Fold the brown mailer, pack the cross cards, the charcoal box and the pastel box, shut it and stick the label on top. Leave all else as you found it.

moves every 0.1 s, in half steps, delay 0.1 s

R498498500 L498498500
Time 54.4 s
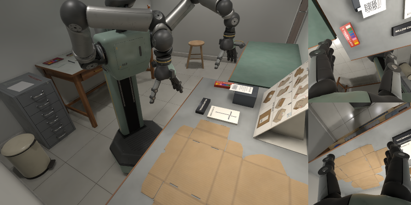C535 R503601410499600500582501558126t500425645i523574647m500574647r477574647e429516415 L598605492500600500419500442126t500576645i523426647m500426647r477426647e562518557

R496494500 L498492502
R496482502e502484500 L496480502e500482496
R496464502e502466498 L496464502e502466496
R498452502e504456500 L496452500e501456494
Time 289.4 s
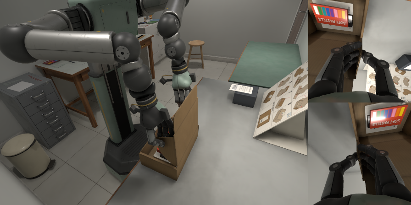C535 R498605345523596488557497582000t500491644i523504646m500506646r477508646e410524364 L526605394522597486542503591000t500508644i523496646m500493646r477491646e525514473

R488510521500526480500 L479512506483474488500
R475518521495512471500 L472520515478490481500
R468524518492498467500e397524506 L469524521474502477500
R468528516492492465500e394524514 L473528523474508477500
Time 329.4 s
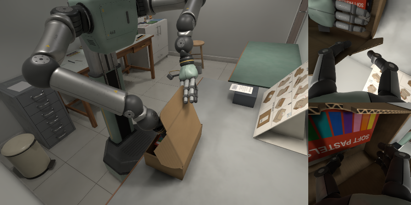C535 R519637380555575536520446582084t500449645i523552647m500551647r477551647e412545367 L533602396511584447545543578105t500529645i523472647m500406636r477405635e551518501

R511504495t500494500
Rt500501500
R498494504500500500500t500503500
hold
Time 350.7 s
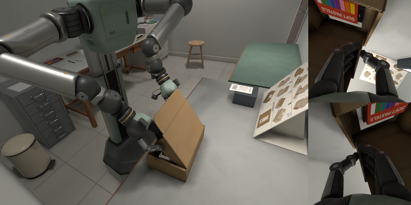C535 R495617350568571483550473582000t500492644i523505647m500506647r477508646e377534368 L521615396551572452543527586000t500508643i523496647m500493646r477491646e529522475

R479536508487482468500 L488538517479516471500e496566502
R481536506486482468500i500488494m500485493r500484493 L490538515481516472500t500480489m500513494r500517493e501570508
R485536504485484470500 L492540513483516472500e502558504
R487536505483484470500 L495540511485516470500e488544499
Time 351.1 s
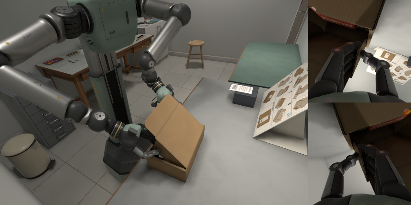C535 R492623351585551486532471590000t500492644i523505647m500506647r477508646e371539370 L518622399557551436559529575000t500508643i523495647m500493646r477491646e528534475

R488534503483484472500 L497538512485516472500e473524487
R492520503488490483500 L499524508490510483500
hold
Li500514493r500517492
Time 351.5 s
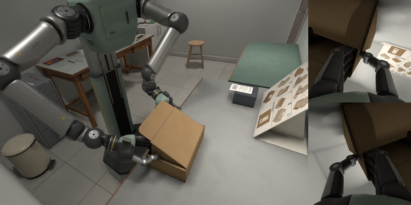C535 R490630351594533491518477596000t500492644i523504646m500507647r477508647e375548371 L517628400558533426571523566000t500508643i523495647m500493646r477491646e525541474

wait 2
Rt500517491i500492496m500488494r500488495 Lt500485492i500510495m500510495r500513494
Rt500506497i500497498m500496498r500496498 Lt500495498i500504499m500504499r500505499
Rt500499500i500499500m500501500r500501500 Lt500501500i500499500m500499500r500499500
Ri500500499
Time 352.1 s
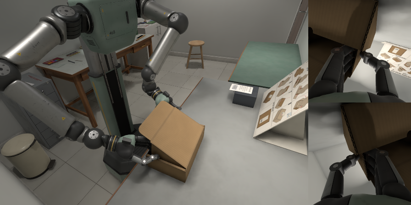C535 R490630351594533490518477596000t500492644i523506647m500507647r477509647e375547371 L517628400558533426571523566000t500508643i523495647m500492646r477491647e525541474

Rt500499500i500501500m500501500 Lt500501500
R500500504i500502500r500500499 Lt500501500i500499500m500500499r500500499
Rt500498499i500504500m500503499r500503499 Lt500503500i500497500m500497500r500498500
Rt500493500i500510500m500508499r500507499 Lt500508501i500491500m500492500r500493500
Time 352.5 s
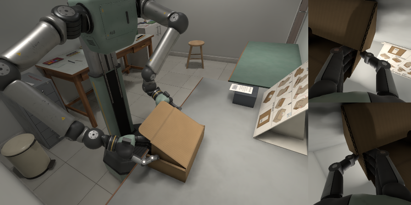C535 R490630351594533490518477596001t500489644i523506646m500509647r477510647e375547371 L518629400558533426571524566001t500510643i523493647m500491646r477489647e525541474

Rt500488501i500514500m500509500r500509500 Lt500512501i500487499m500491500r500492500
Rt500487501i500515500m500507500r500506500 Lt500513501i500486498m500494500r500495499
Rt500487501i500512500 Lt500513502i500494500r500498500
Rt500488501i500505500 Lt500508501i500499500
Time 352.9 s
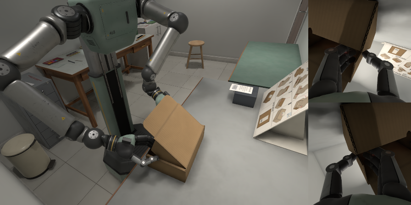C535 R490629352594533491518477596015t500483643i523518646m500516647r477518646e375547371 L517629400558533426571524566017t500518644i523482646m500483646r477482646e525541474

Rt500495502i500500501 Lt500499501i500502501
Rt500502501i500497501 Lt500496500
Ri500496500 Lt500495500
Rt500505500i500495500 Li500501500
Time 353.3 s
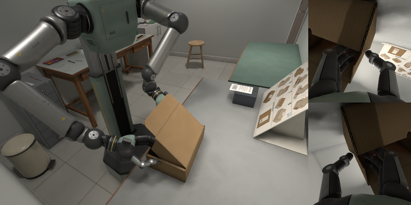C535 R490630352594533491518477596025t500474645i523522647m500518647r477518646e375547371 L518629400558534426571523566022t500523645i523481647m500483646r477482647e525541474

Rt500504499i500497499m500498499r500498500
Rt500510496i500494498m500495498r500495499
R498496504t500515494i500491497m500492497r500492498 L496498504
R483488512t500512495i500493498m500495498 L481488512
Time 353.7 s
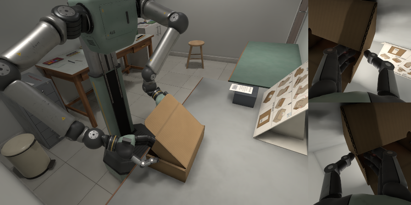C535 R490630351594533490518477596016t500481644i523518646m500515645r477516646e374547371 L518629400558534426571523566019t500520645i523482647m500483646r477482647e525541474

R467476520t500508498m500498500r500497499 L467476522
R456470517t500493504i500504502m500506503r500506502 L466470534
R453472505 L475472543
R457480471 L501480559
